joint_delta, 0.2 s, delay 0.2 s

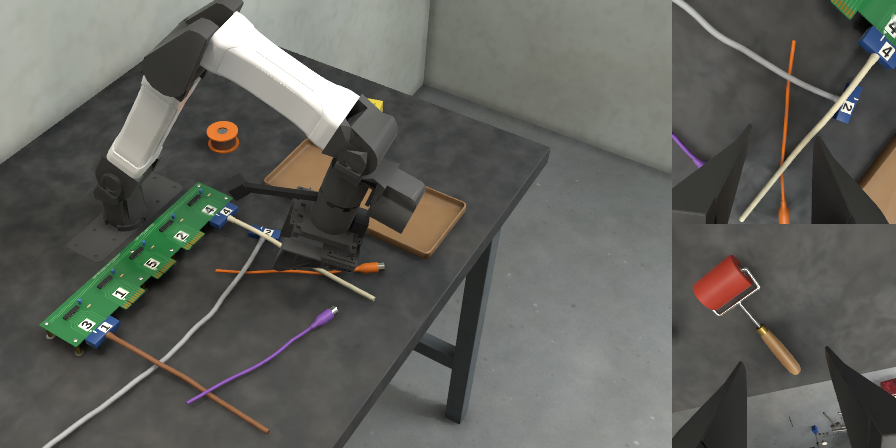R joints 0 22 78 77 88 1, 397 -293 920, 4 4 -100, 3 100 4, 75. L joints -9 29 87 82 88 16, 340 325 864, -29 -7 -95, -42 91 6, 59. Camera 870 -367 1775, -38 60 -71, 84 54 0

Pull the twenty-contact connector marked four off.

L481457597517534342503
